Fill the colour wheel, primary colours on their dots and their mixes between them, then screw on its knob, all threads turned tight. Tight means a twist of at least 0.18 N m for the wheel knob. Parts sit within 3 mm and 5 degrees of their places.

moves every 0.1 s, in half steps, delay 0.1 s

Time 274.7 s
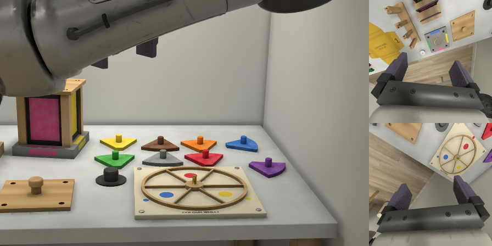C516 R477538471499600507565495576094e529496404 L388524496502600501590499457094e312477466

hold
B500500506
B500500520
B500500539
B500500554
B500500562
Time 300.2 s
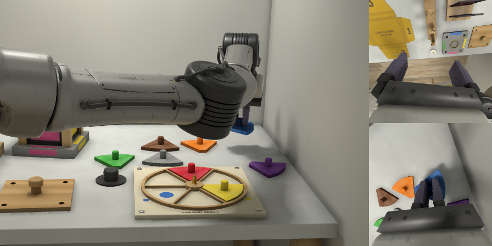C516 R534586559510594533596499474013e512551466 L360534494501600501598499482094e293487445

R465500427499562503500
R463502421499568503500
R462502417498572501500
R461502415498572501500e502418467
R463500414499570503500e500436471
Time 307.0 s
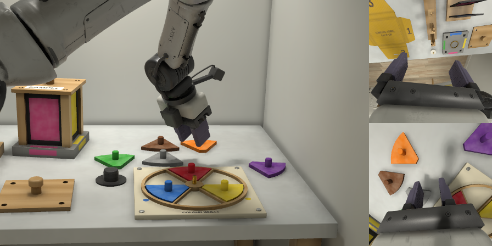C516 R509590536529589535578500437037e504494460 L360534494501600501598499482094e293487445

R509500566506432498500
R509500562506432498500
R509502559504434499500
R507500553504446499500
R508500543504462499500
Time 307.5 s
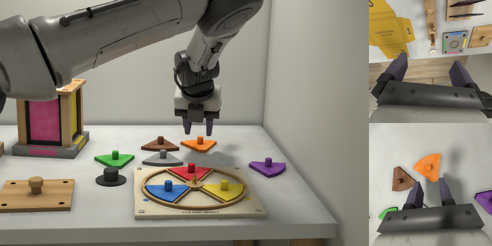C516 R511589553504587549600500491037e514513457 L360534494501600501598499482094e293487445

R504500524502480499500
hold
R501500502
hold
hold
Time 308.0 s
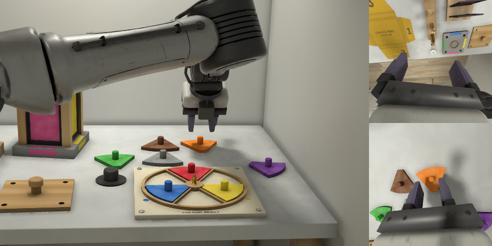C516 R512590559495587550600500509037e517524458 L360534494501600501598499482094e293487445

hold
R499508506
R499516513
R501524516
R500526517
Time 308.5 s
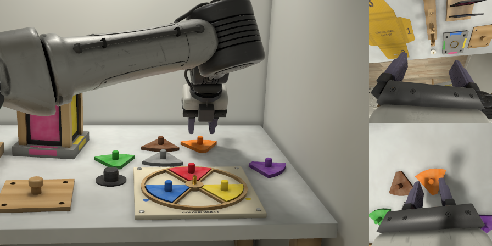C516 R512592560495587550600500509037e516526459 L360534494501600501598499482094e293487445

R500528517
R499526516500500500490
R499522513
R500516510
R499508506
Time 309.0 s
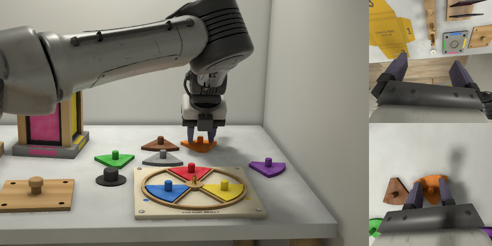C516 R512598564495587549600500509037e513526466 L360534494501600501598499482094e293487445

hold
hold
R500500500500500500474
hold
hold
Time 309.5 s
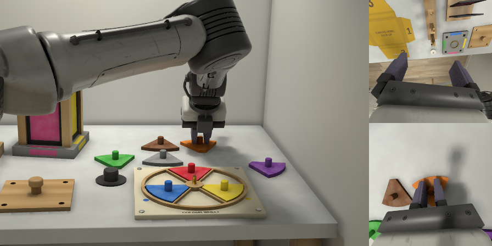C516 R512599565495587550600500509014e512526467 L360534494501600501598499482094e293487445

hold
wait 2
R500474500500504500500
R502452496500510500500
R505448487500518500500e519494468
R505464472500522500500e523498460
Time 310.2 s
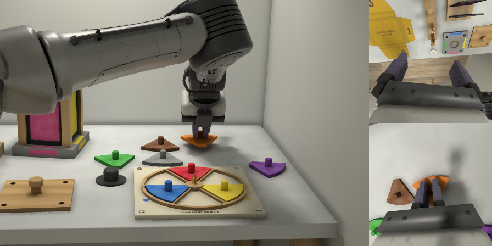C516 R512594564497587550600500506013e512524465 L360534494501600501598499482094e293487445

R505472465500524500500e515476465
R506470462500524500500e502444474
R510476447500532500500
R514488422500540500500
R519500397499546498500
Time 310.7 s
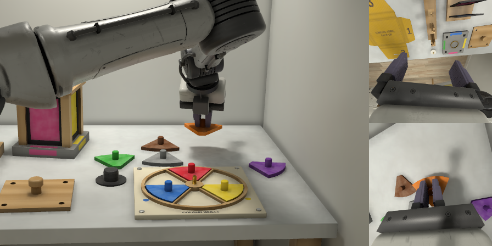C516 R514586555508586550599500484013e515514457 L360534494502600501598499482094e293487445

R520504384498552501500
R519502380498556501500
R521500379498556501500
R521502379497556499500
R518504381498554501500
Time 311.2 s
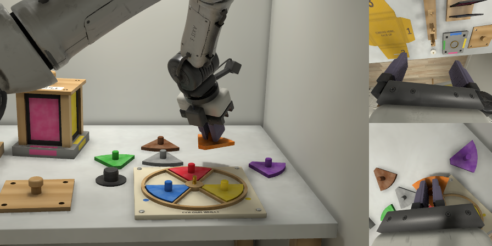C516 R519585527529586541582500442013e509490447 L360534494502600501598499482094e293487445

R514512401500548500500
R511528434500534500500
R506534467497522499500
R501522487
hold
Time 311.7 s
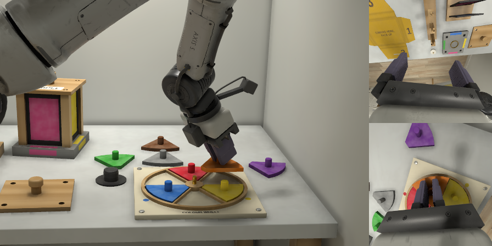C516 R523590505541587528556500417013e510488439 L360534494502600501598499482094e293487445

hold
hold
hold
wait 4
R498510501
R498518501e505512511
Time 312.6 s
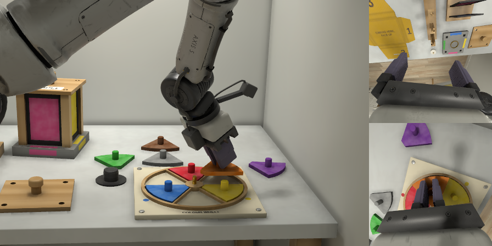C516 R523591505542587527555500416013e510488440 L360534494501600501598499482094e293487445

R500524500e506516513
R501520502
R500518500
R500512500
R500508500
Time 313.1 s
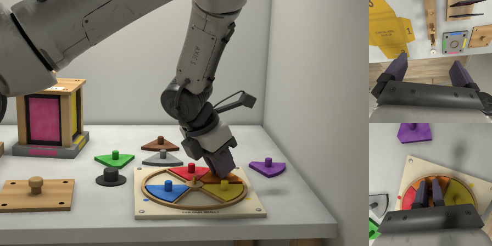C516 R523596505542587527555500416013e512492442 L360534494501600501598499482094e293487445

hold
hold
R500502500500500500524
hold
hold
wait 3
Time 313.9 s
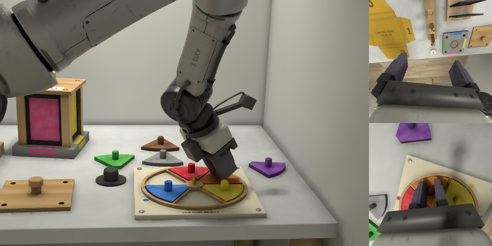C516 R523596505542587527555499416025e512493442 L360534494501600501598499482094e293487445

hold
hold
hold
hold
R501478502500506500500
R505458504500512500500
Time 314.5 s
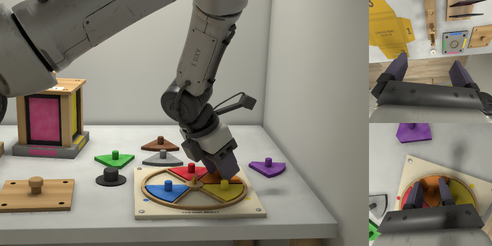C516 R523596505542587527555500416036e512493442 L360534494501600501598499482094e293487445

R516458516502528499500
R527476525500544500500e494504523
R533490533500556500500e500524539
R535496537500558500500
R535500537502558499500
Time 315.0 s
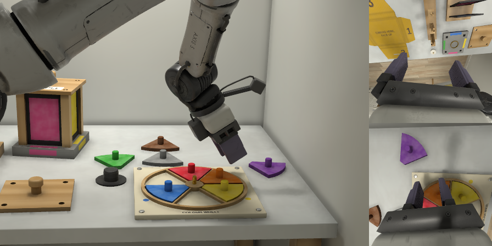C516 R528589511549587512524500403037e510492445 L360534494501600501598499482094e293487445

R535502534500558500500
R534502535500558500500
R532502536500558500500
R532502536502558499500
R531502535502556499500
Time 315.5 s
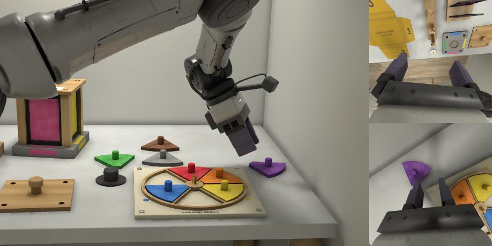C516 R537589520548587486472500404037e513506455 L360534494501600501598499482094e293487445

R529502531499550498500
R526502528499546498500
R523500526500538500500
R521500527502530499500
R516500523502520499500
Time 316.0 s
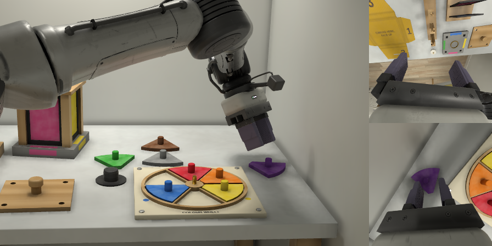C516 R544590527538587467435500424037e511519467 L360534494501600501598499482094e293487445

hold
hold
hold
hold
hold
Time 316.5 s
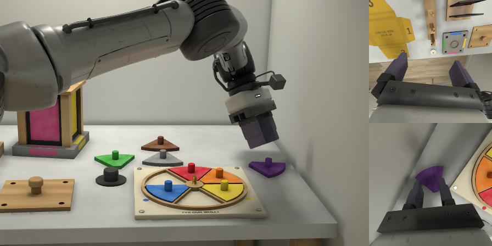C516 R545590529536586465431500428037e507521472 L360534494501600501598499482094e293487445

R507512495
R514524488
R518534483
R516534484498500501490
R513532487
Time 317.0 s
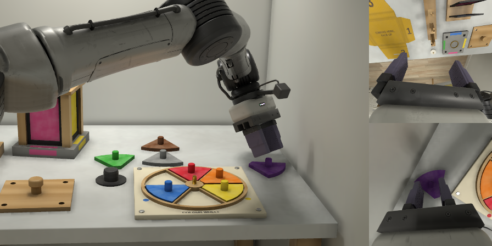C516 R548595527537586465431500428037e508523471 L360534494501600501598499482094e293487445

R510524490
R505514494
hold
hold
R500500500500500500474
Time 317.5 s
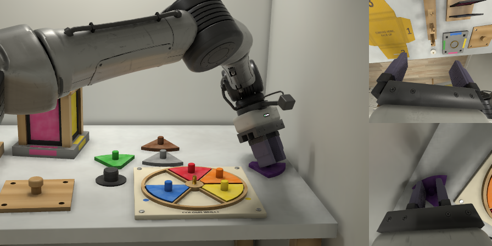C516 R550599525536586465431500428026e508525471 L360534494501600501598499482094e293487445

hold
hold
hold
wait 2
R500480500500490500500
R499462503500478500500
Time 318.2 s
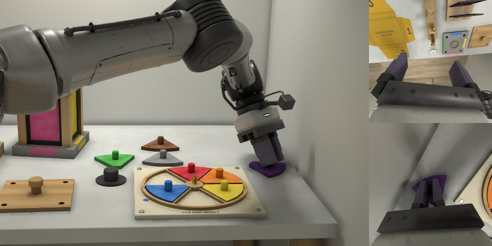C516 R550599525536586465431500428013e508525471 L360534494501600501598499482094e293487445

R499456503501464502500
R498460501500456500500
R492466498500450500500
R483472497500450500500
R477478494500448500500
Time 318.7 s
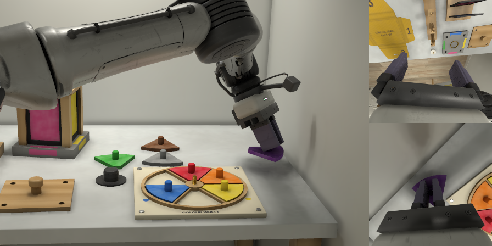C516 R549589526545587478457500410013e514520461 L360534494502600501598499482094e293487445

R470484489500444500500
R464490486500440500500
R461496486500440500500
R459498487500440500500
R459500487500440500500
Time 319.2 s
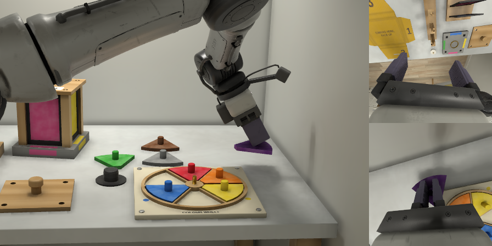C516 R541586523550586503507500400013e515505451 L360534494502600501598499482094e293487445

R459500487498438501500
R458500485498438501500
R458500485501438502500e493464468
R457500486501440502500
R457500486500440500500
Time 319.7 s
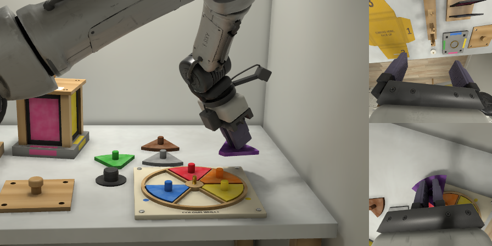C516 R530586519541586529558500419013e514495442 L360534494501600501598499482094e293487445

R455500485500438500500
R457500483500438500500
R456500482500438500500
R457500483500442500500e479468498
R465498488500452500500e474466511
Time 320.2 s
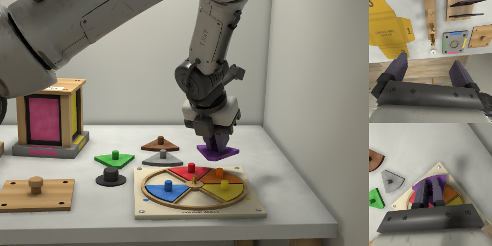C516 R519586515520586546592500461013e512489435 L360534494501600501598499482094e293487445

R473500489498462501500e468464524
R476500490498468501500e476474519
R476500490500466500500e511508478
R472500488500460500500
R467502484500454500500
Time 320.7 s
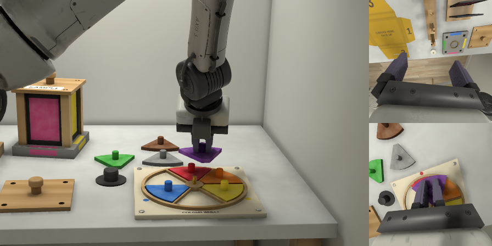C516 R511586512503587550600500496013e508483436 L360534494501600501598499482094e293487445

R460502481500448500500
R456500482500442500500
R453500481500438500500
R454500478500438500500
R456506479500438500500
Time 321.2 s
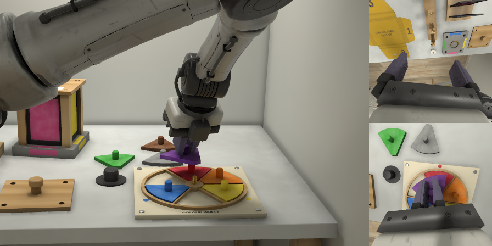C516 R501586507479587546591500541013e521501418 L360534494502600501598499482094e293487445

R459510479500438500500
R470520484500448500500
R480526489500462500500
R492522496500478500500
R499510498
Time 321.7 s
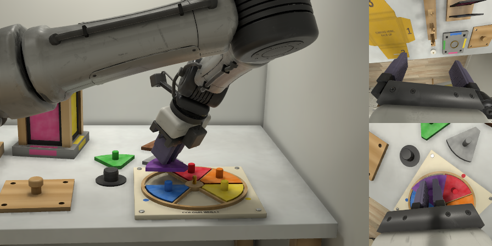C516 R492589503461586531562500578013e525513417 L360534494501600501598499482094e293487445

hold
hold
R500500500
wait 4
R500508500
R500518500
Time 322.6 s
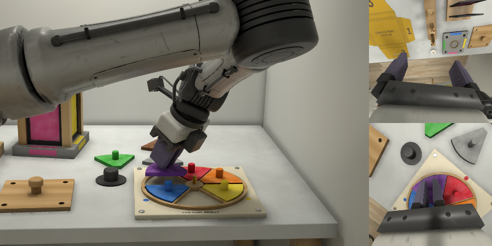C516 R492591503459586530559500580013e525514417 L360534494501600501598499482094e293487445

R498522501
R500522500
R500518500
R500514500
hold
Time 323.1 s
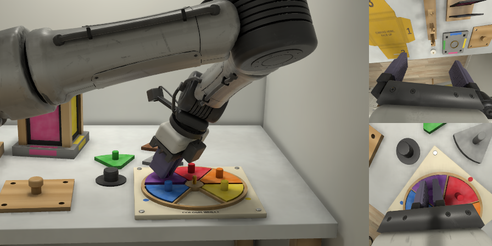C516 R492596503459586530559500581013e526515419 L360534494501600501598499482094e293487445

hold
hold
R500502500500500500523
hold
hold
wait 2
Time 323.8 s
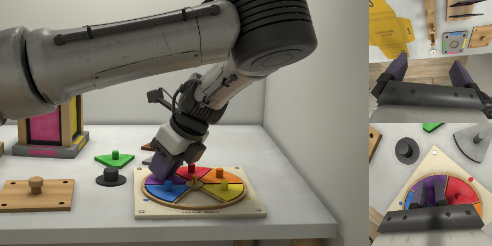C516 R492596503460586530559500580024e526516420 L360534494501600501598499482094e293487445

hold
hold
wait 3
R498478501
R491458508499502498500
R472458534495502493500
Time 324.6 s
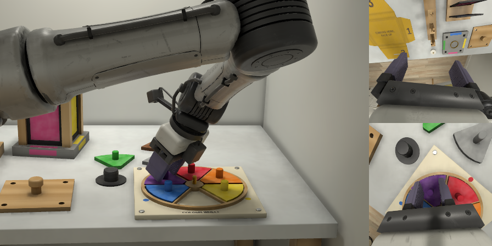C516 R492595503459586530559500581036e526515419 L360534494501600501598499482094e293487445

R449476559493502490500e497510563
R432490578492504488500
R427496584490504490500
R431500579490504490500
R437500575492504488500
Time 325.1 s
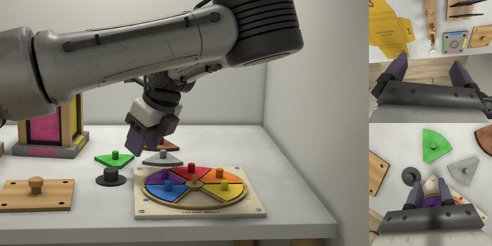C516 R479589517467591525561500579036e524519435 L360534494501600501598499482094e293487445

R450500558494504492500
R463500542497502495500
R480500521
hold
hold
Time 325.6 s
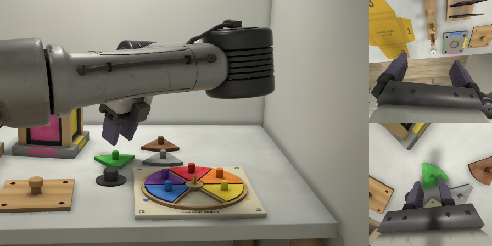C516 R468589531474594521563500578036e521534451 L360534494501600501598499482094e293487445

hold
R500500500
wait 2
R498510504
R497520507
R494528509
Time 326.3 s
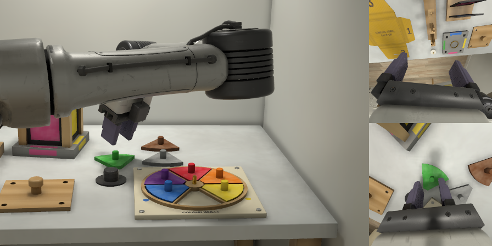C516 R468590531474594522563500578036e521534451 L360534494501600501598499482094e293487445

R491530508
R491532508
R493530507500498500490
R493524505
R495516503
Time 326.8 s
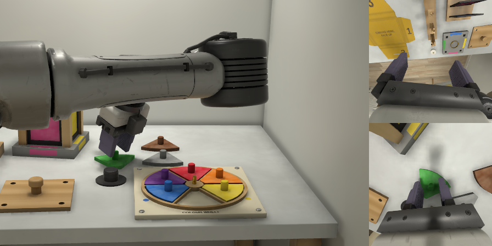C516 R466597533473594521563500578036e520538455 L360534494501600501598499482094e293487445

R498510501
hold
R500500500
R500498500500502500474
hold
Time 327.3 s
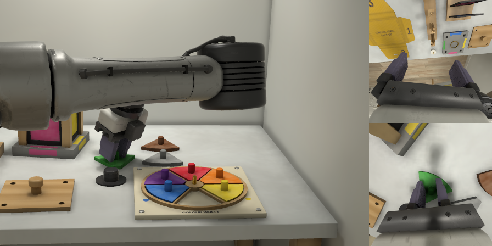C516 R465600533473594521562500578026e519539455 L360534494501600501598499482094e293487445

R500500500500500500500
hold
hold
hold
R501478502500510500500
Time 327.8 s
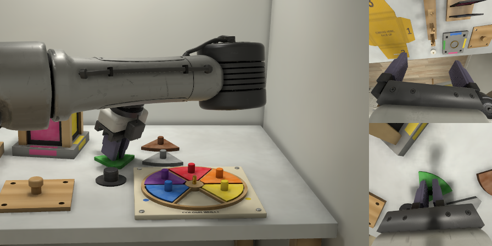C516 R465599533473594521563500578013e519539455 L360534494501600501598499482094e293487445

R503456501500524500500
R508444497500544500500
R515450490500560500500
R524460479500568500500
R533474467500570500500
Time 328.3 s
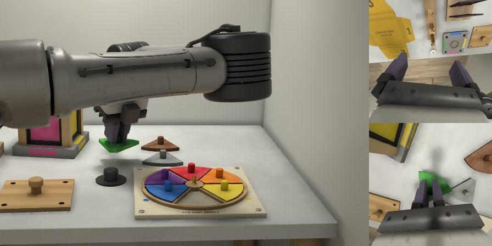C516 R467589532482594529585500552013e520535452 L360534494501600501598499482094e293487445

R539488458500572500500
R543496456500572500500e510466462
R543500456500572500500e508472465
R541500457500572500500e506470469
R542502455498572501500e504470471
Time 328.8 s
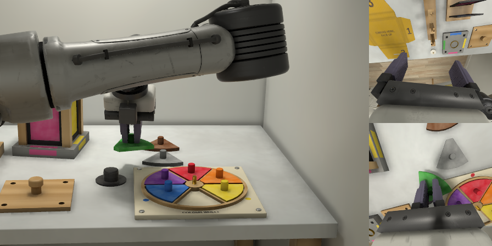C516 R477586522503594534600500491013e523525443 L360534494501600501598499482094e293487445

R540500453498572501500
R542500452500572500500
R542500452499572498500
R540500453500572500500
R539500451500572500500
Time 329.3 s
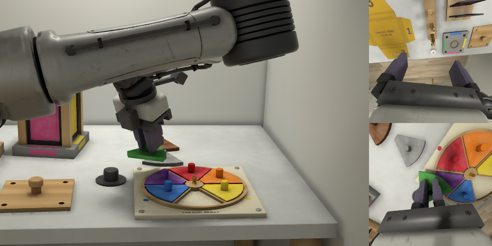C516 R488586510523594526575500434013e524518436 L360534494501600501598499482094e293487445

R539500451500572500500
R538500450498570501500
R538500450500572500500
R537500451500572500500
R537500451500572500500
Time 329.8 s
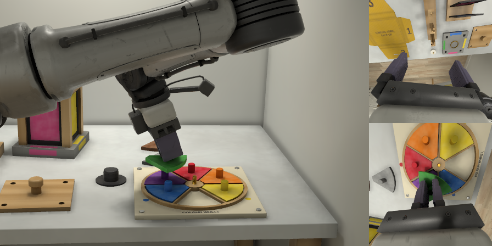C516 R498587497533594507520500402013e524513430 L360534494501600501598499482094e293487445

R537498451500570500500
R535500449500570500500e499488474
R534500450498570501500
R533504453498570501500
R529510458499566498500
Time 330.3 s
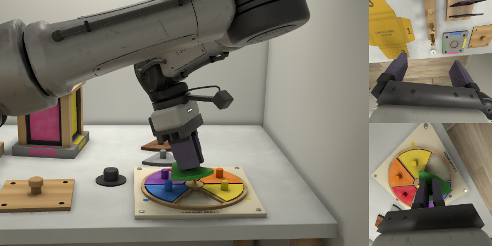C516 R507587484531594486459500409013e523509424 L360534494501600501598499482094e293487445

R519522468499554498500
R511528480500538500500
R504522492500520500500
hold
hold
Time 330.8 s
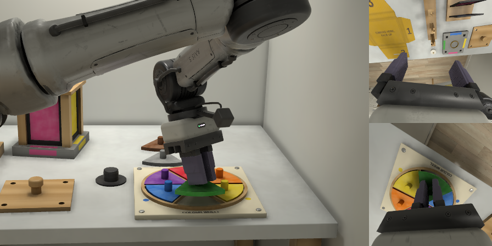C516 R511591478524594476429500430013e523507422 L360534494501600501598499482094e293487445

hold
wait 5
R500508500
R499518498
R499522498
R500520500
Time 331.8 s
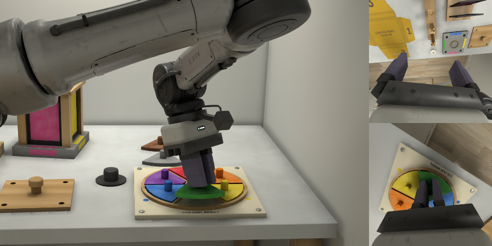C516 R511593478524594476429500429013e523508423 L360534494501600501598499482094e293487445

R503516501
R502512499
R500508500
hold
hold
